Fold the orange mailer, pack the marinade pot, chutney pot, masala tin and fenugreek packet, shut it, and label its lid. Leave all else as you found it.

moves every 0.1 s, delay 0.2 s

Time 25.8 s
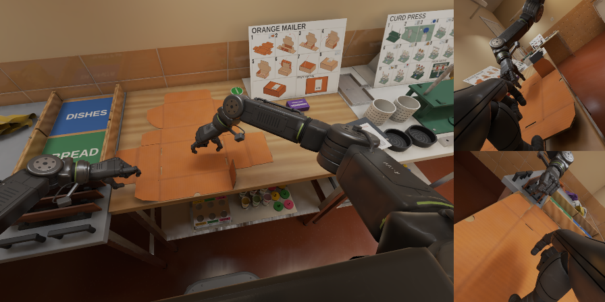C554 R479644356498600498401497483043t513502600i513578600m505537562r492533555l482533550e556586314 L425641325542590509416543466031t513491591i513431592m505464562r492466555l482467550e380587246 E490554

R498528502 L504516499
L504516499501502499500
L503512499
hold
L501503501500500500500
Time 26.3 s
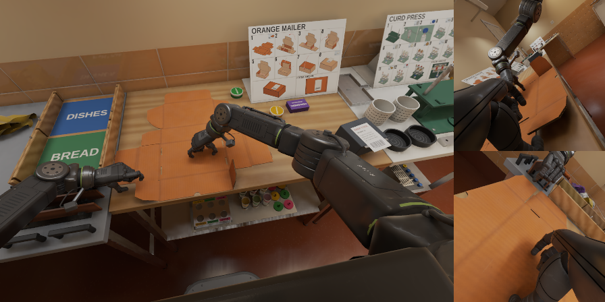C554 R476653359500600500401500483043t512501600i512578600m505537562r492533555l482533550e547589314 L426647325544589509416545468031t513491591i513431592m505464562r492466555l482467550e383591249 E490554

hold
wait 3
Ri500499501 L501499501
L501499502
hold
Rt499500500
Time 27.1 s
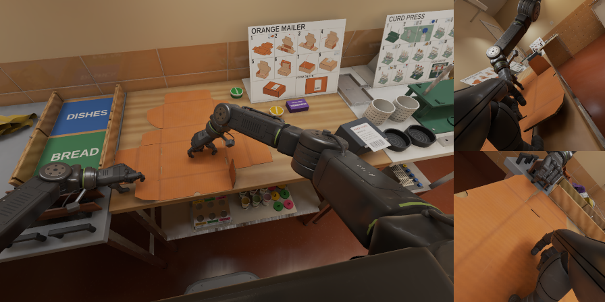C554 R476653359500600500401500483043t513501600i513577600m505537562r492533555l482533550e547589314 L426648325544589509416545468031t513491591i513431592m505464562r492466555l482467550e383591249 E490554

hold
hold
L508503501
L514505502
Rt499501500i499500501 L520508503
L522507503
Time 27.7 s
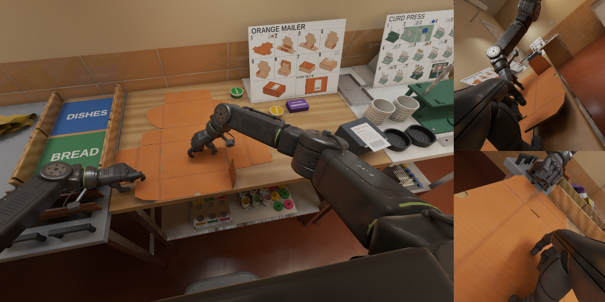C554 R476653359500600500401500483044t513501599i513577600m505537562r492533555l482533550e547589314 L427648326544589509417545468031t513491591i513431592m505464562r492466555l482467550e384592250 E490554

L520498503
L518487502500501500500
L518478503501503500500e495491503
L520474502502505500500
Rt499501501i500500501 L524475503503506500500
